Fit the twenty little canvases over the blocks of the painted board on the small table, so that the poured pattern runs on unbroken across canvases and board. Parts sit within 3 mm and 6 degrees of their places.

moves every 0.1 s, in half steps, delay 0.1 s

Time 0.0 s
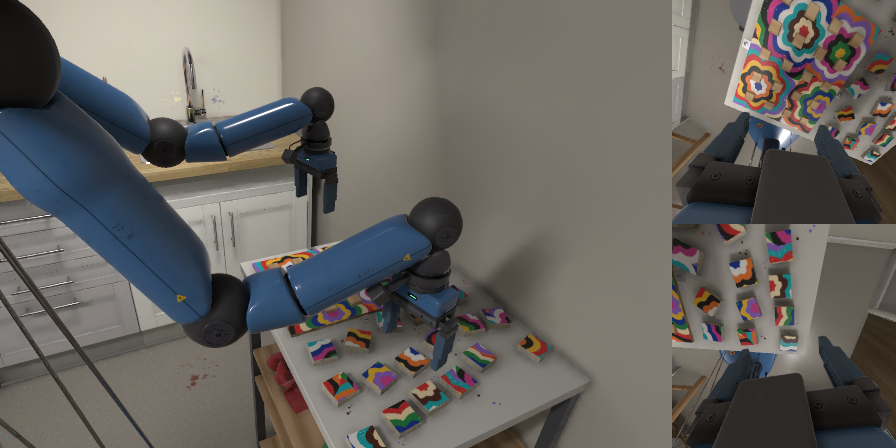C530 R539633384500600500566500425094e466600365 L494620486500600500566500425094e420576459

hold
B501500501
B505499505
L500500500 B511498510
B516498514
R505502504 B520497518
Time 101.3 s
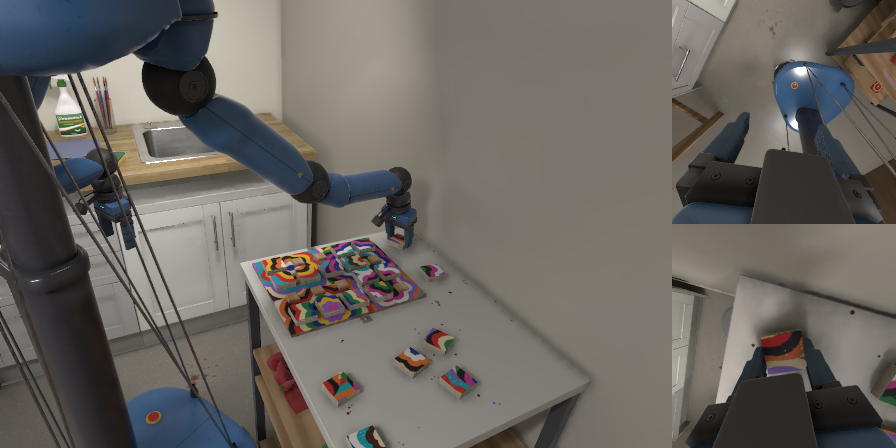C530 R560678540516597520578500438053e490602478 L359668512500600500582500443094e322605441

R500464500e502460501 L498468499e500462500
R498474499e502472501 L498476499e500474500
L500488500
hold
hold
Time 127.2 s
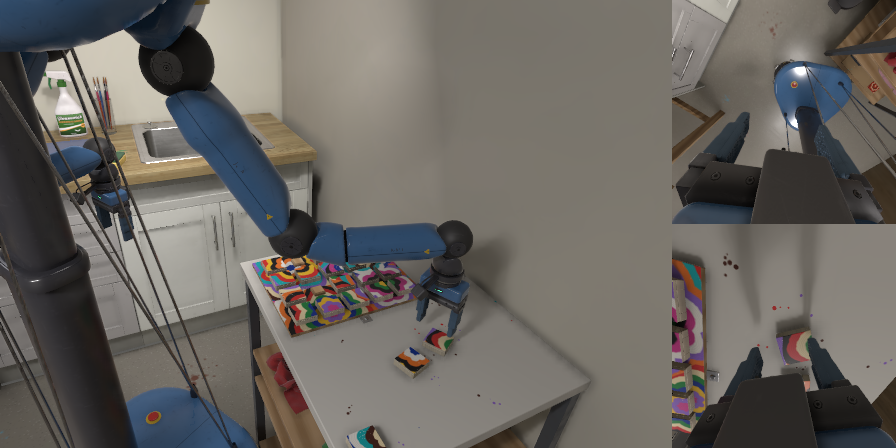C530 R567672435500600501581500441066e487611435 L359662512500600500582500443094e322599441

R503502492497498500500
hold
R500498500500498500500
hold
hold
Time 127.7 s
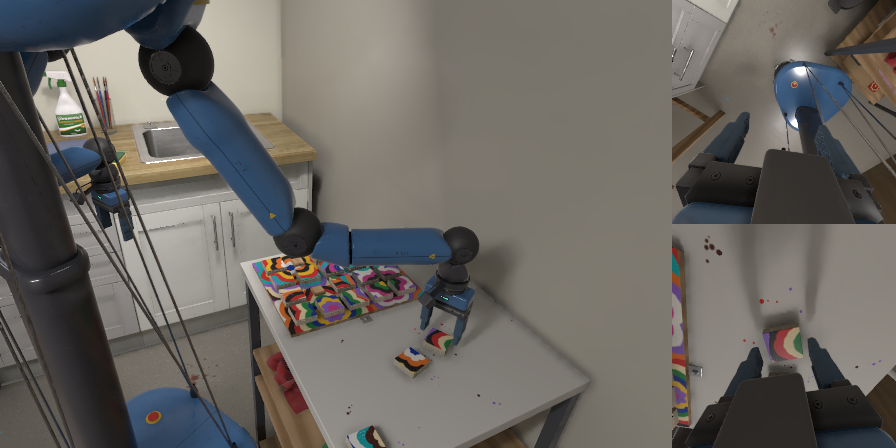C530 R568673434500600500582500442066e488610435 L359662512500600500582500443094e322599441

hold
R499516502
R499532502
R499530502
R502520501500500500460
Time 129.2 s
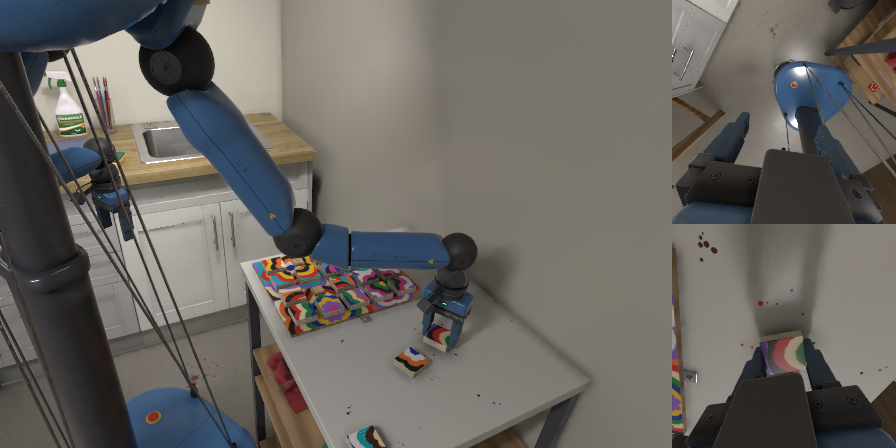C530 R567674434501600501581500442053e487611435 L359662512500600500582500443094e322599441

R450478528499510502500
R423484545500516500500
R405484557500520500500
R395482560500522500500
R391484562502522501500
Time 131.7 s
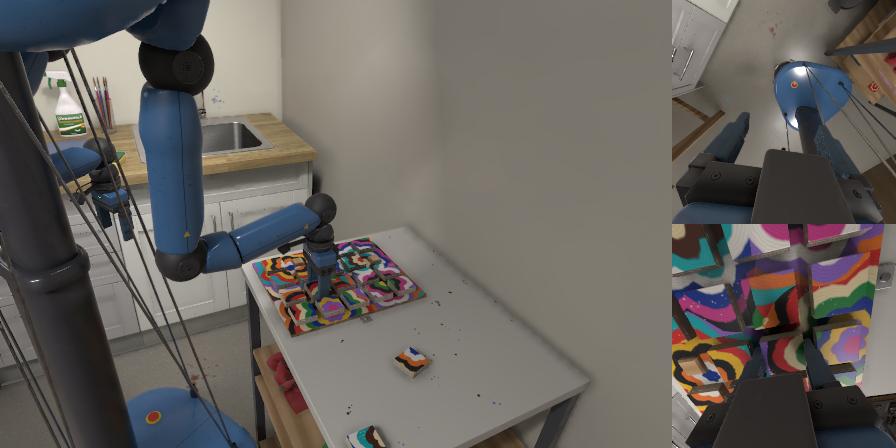C530 R498677475501600500543500410054e432624431 L359662512500600500582500443094e322599441

hold
hold
hold
hold
hold
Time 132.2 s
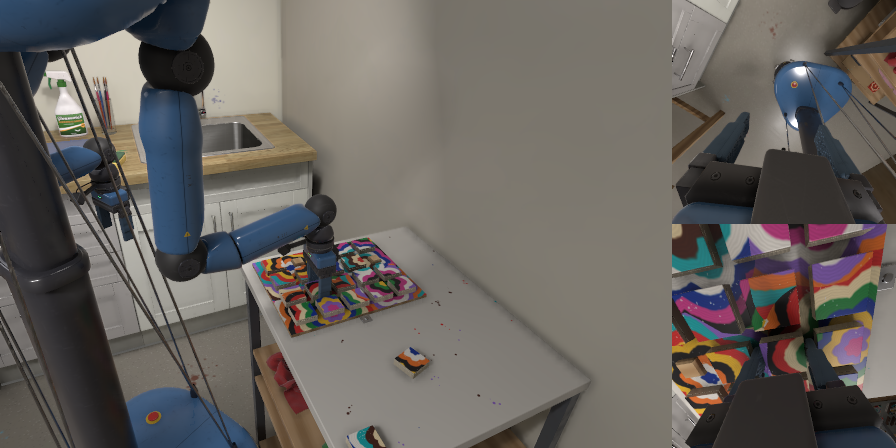C530 R498678475501600500543500410058e431624431 L359662512500600500582500443094e322599441

R500478500
R500458500
R503460490499496502500
R506470472498488503508
R515478435499472504500
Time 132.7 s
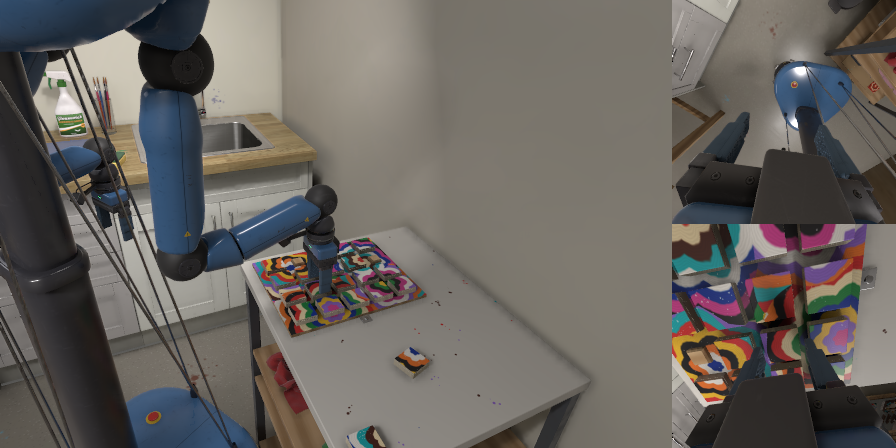C530 R499669472500600500547500412058e432624431 L359662512500600500582500443094e322599441

R524484399500456507500
R527490377500448507500
R532492367503444507500
R534498361505440504500
R532506360504440501500
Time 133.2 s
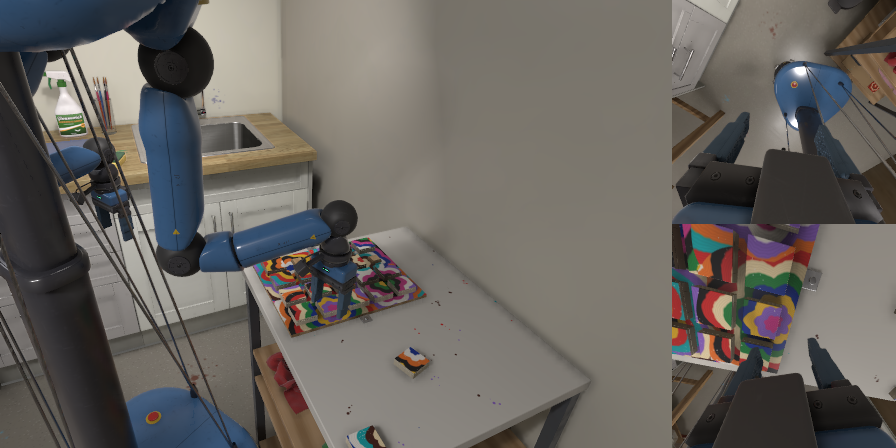C530 R508667435494600502586506449066e432624436 L359662512500600500582500443094e322599441

R532510360504442501500
R533510359503440500500
R532508357502440497500
R532506360502440494500
R533506359500440493500
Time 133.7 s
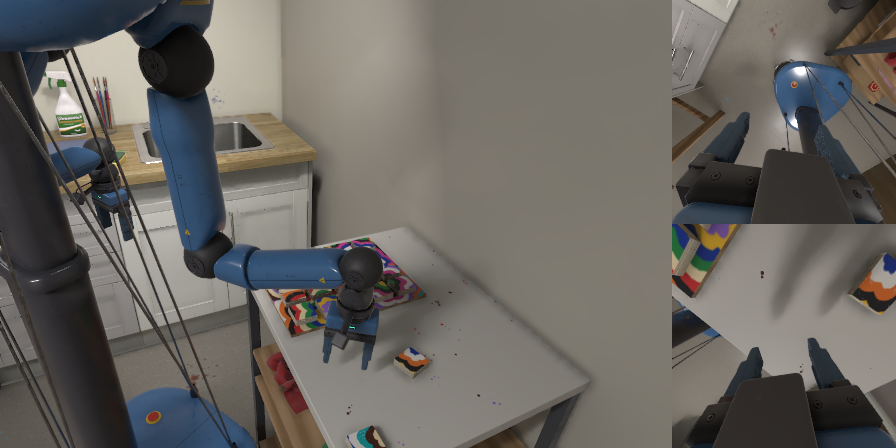C530 R515669401495600504600505498066e447624432 L359662512500600500582500443094e322599441

R531508362499442494500
R527512377497448493500
R525516397496456492500
R515514435495472494500
R508506469495488496500
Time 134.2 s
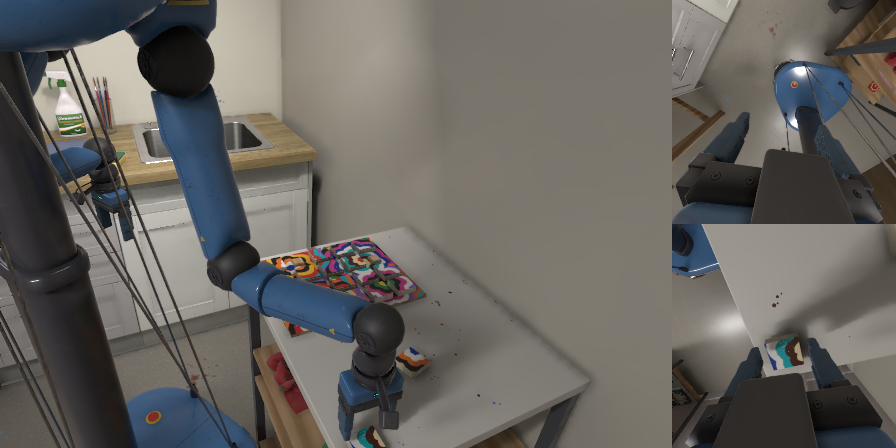C530 R522672371500600502592500540066e460621420 L359662512500600500582500443094e322599441

R504502488496494499500
hold
R501500498500500500500
hold
hold
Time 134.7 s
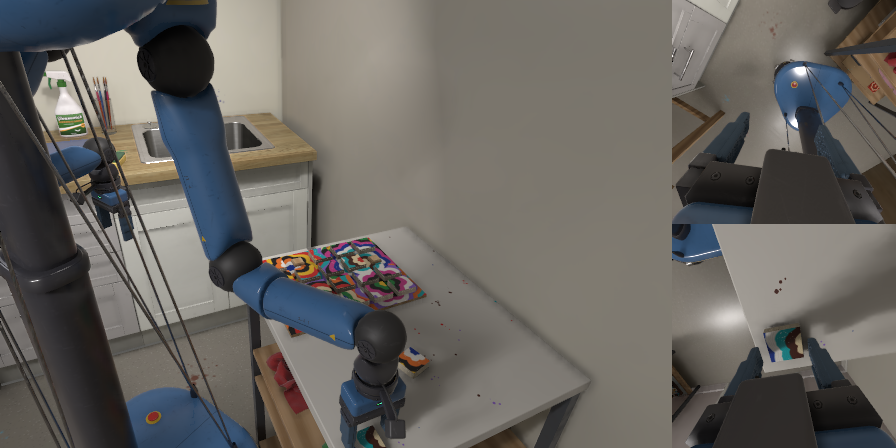C530 R523673369500600500591500543066e461620419 L359662512500600500582500443094e322599441

hold
R502516501
R502532501
R500532503
R500522500500500500460
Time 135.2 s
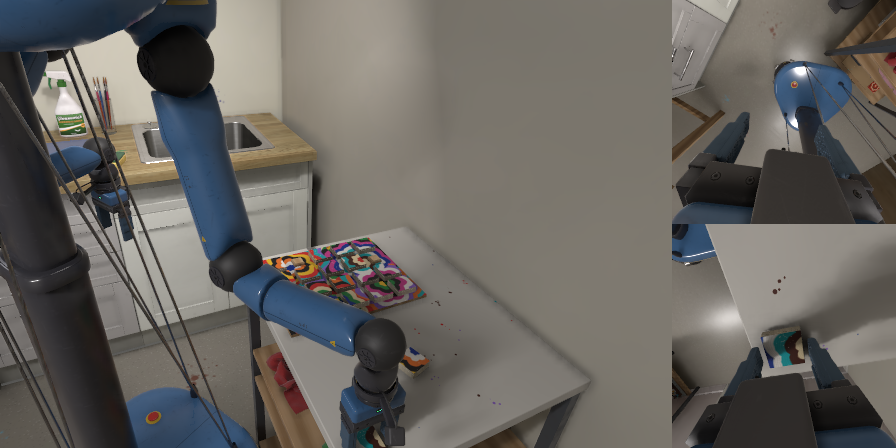C530 R523678370500600500591500542066e461620419 L359662512500600500582500443094e322599441

R500512500500500500460
R500502500498500499460
hold
R500500500500500500460
R500500500502500501490
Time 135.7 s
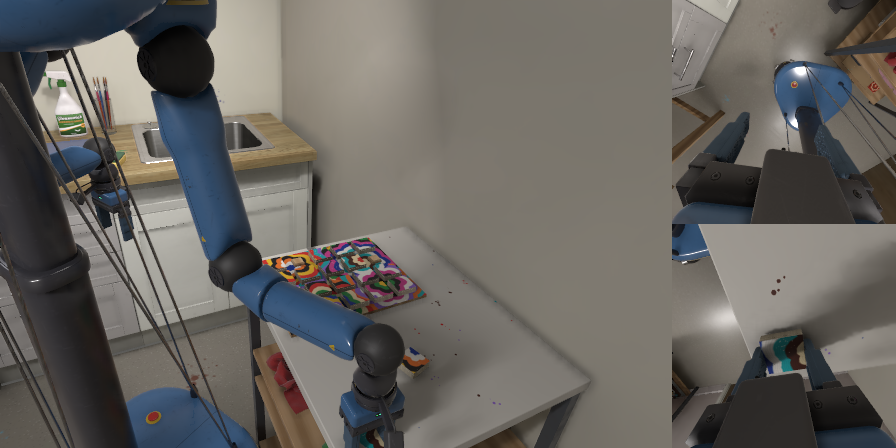C530 R523679370500600500591500542053e460620419 L359662512500600500582500443094e322599441

R500496500500500500490
R500480500500500500490
R500464503
R502462511500506500500
R503470527500516500500
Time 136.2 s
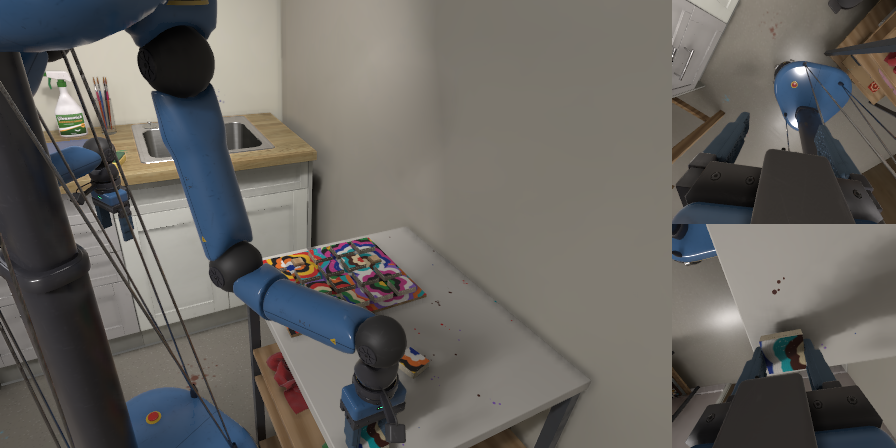C530 R523673370500600500591500541053e460621420 L359662512500600500582500443094e322599441

R505480561500538500500
R508488595500560500500
R512492617500574500500
R513492628503580500500
R513494628503580500500
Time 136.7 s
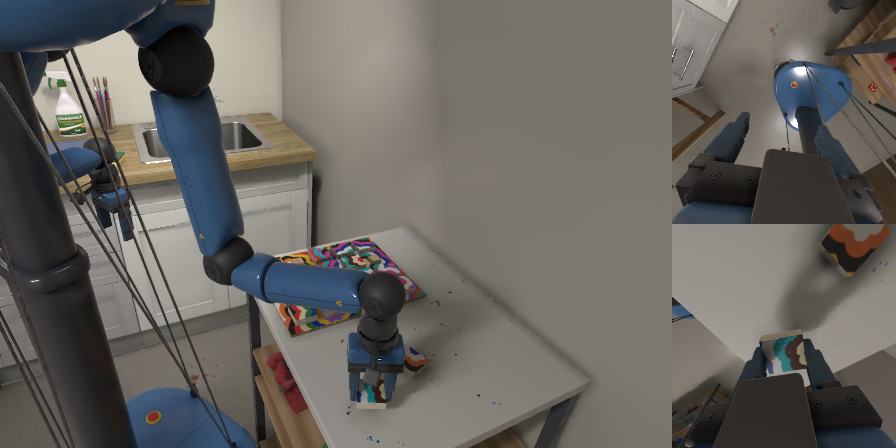C530 R526669397500600499599500485053e454623429 L359662512500600500582500443094e322599441

R513496625500580500500
R513496625500580500500
R514496624503578500500
R514494624503578500500
R515488627503580500500
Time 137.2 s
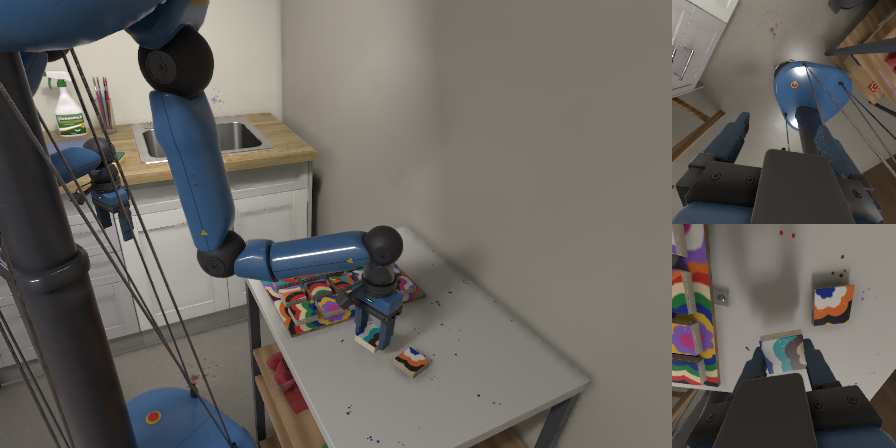C530 R529668431500600499562499422053e451624435 L359662512500600500582500443094e322599441

R515488627501580498500
R513492625503578500500
R515496627503580500500
R515500629502582501500
R515502632502582501500
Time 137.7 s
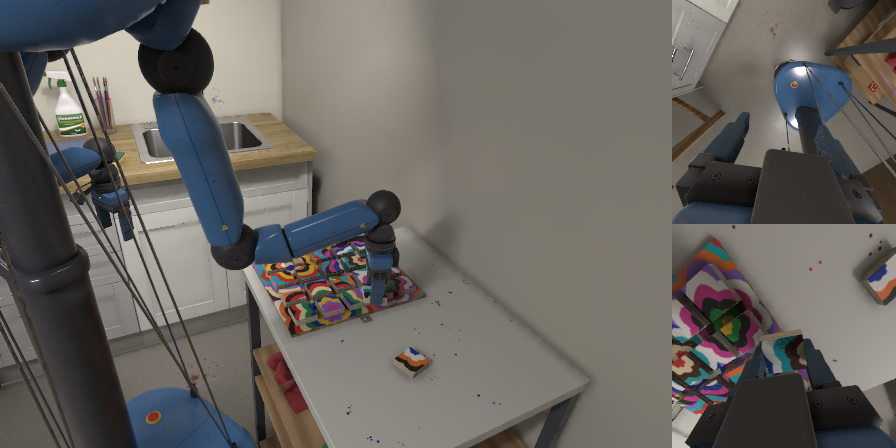C530 R533666466500600499490499400053e458622442 L359662512500600500582500443094e322599441

R515504632501584498500
R515504632501584498500
R515504632503582500500
R515510622503576500500
R513520608501568498500
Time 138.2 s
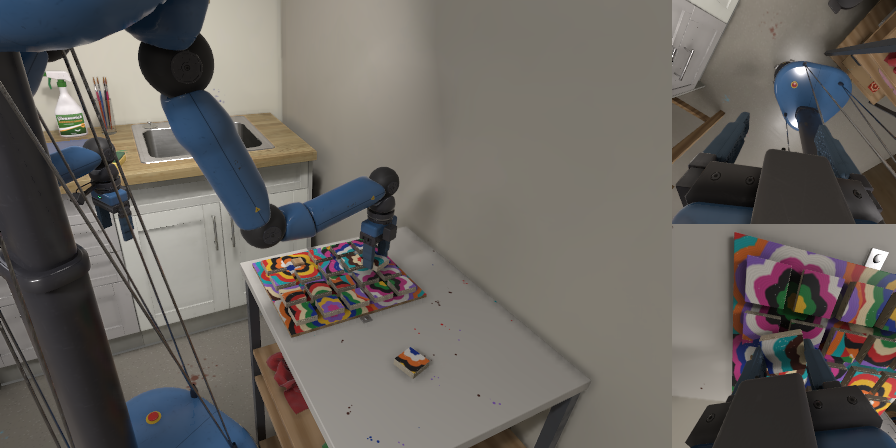C530 R537669504500600499420499441053e471616457 L359662512500600500582500443094e322599441

R509518576501548498500
R507510542503526500500
R504504518503512500500
hold
hold
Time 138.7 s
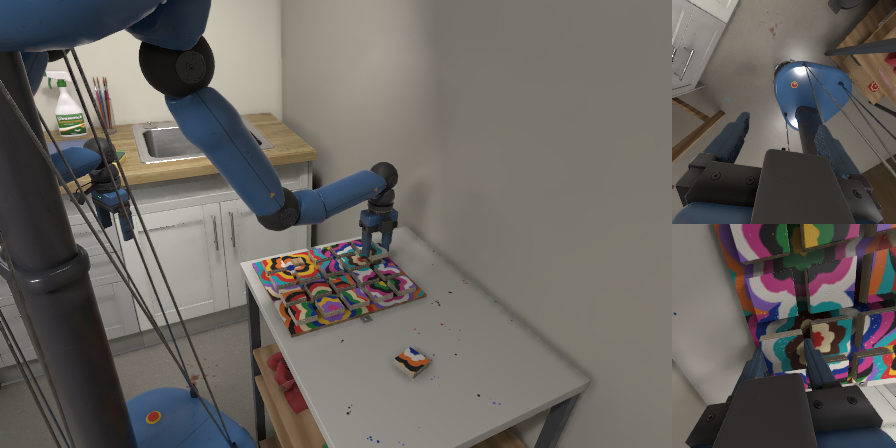C530 R538671513500600500410500457053e475613463 L359662512500600500582500443094e322599441

hold
hold
R500514500
R500526500
R500528500
R500520500500500500510
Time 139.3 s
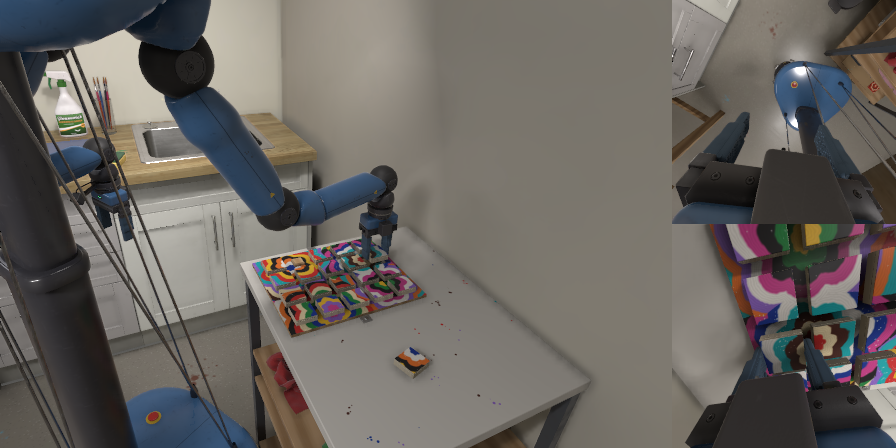C530 R538675513500600500410500457053e475613464 L359662512500600500582500443094e322599441

R500510500500500500505
hold
hold
R500500500
hold
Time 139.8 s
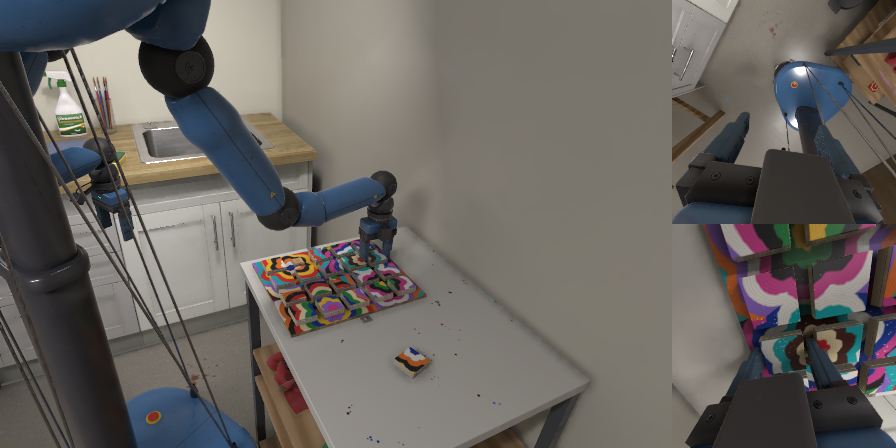C530 R538677513500600500410500457058e475613464 L359662512500600500582500443094e322599441

hold
hold
R500478500
R500460497
R500462490500494500500
R502472474500486500508
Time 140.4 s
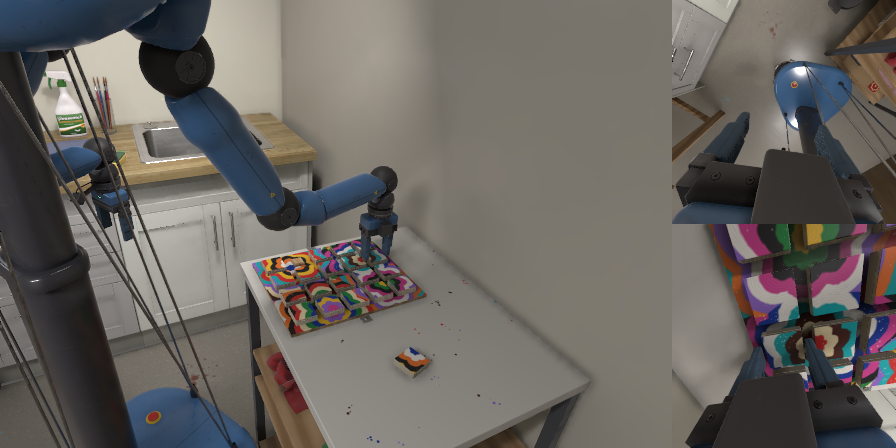C530 R538671512500600500411500455058e474613463 L359662512500600500582500443094e322599441

R508480441500468500500
R513484411499450502500
R515490387499438502500
R516492378500432500500
R516494376500430500500
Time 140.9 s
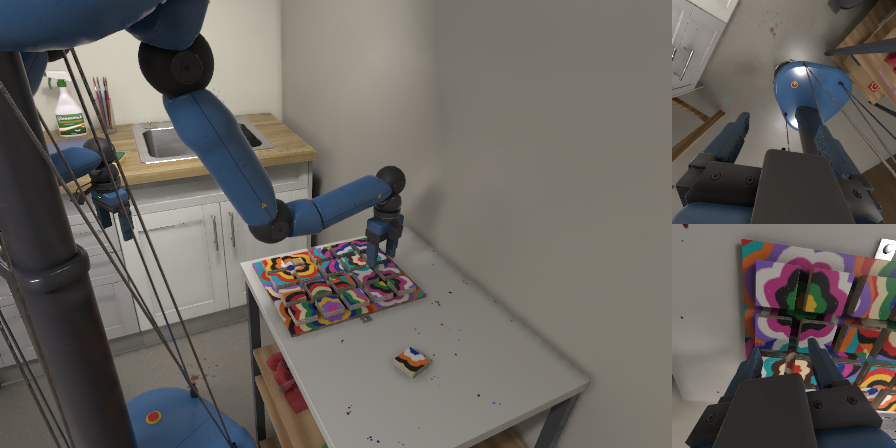C530 R541667490500600500436500423066e470618451 L359662512500600500582500443094e322599441

R516496376498430499500
R516498376498430499500
R517502377497430500500
R517508377497430500500
R516516376500428500500
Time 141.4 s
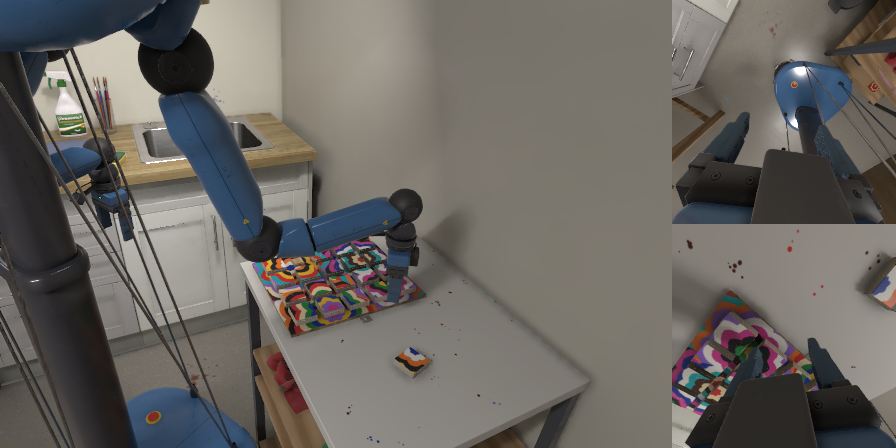C530 R545667453500600500505500400066e468620440 L359662512500600500582500443094e322599441

R517518374500428500500
R517516377498432499500
R515516390498438499500
R513516411498448499500
R509512443498468499500
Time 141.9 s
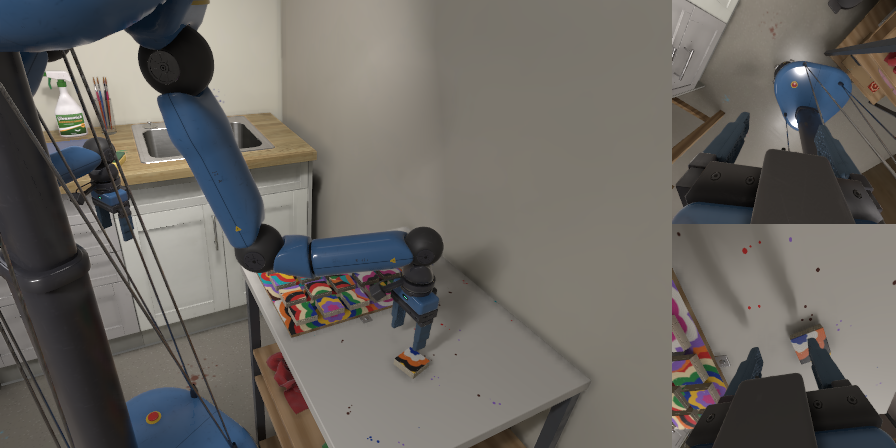C530 R549672422500600501561501421066e470619432 L359662512500600500582500443094e322599441

R506506472497484500500
R503502490
R501500498498498499500
R500498500
hold
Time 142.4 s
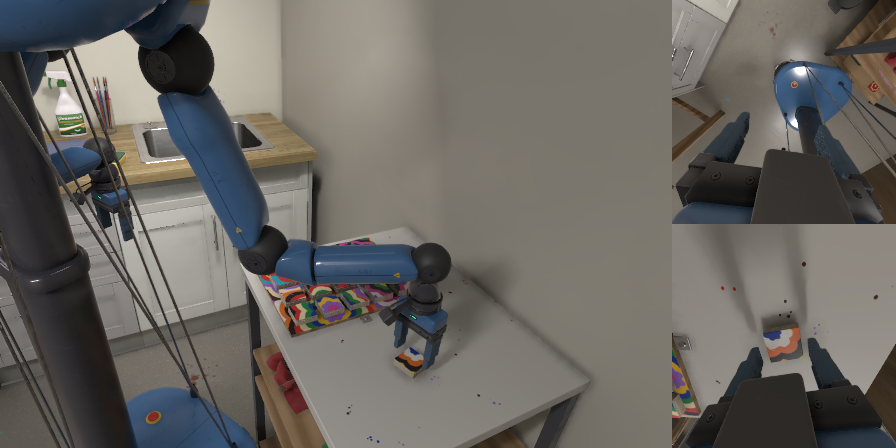C530 R550673418500600500567500426066e471619431 L359662512500600500582500443094e322599441

hold
hold
R500516500
R500532500
R500532500
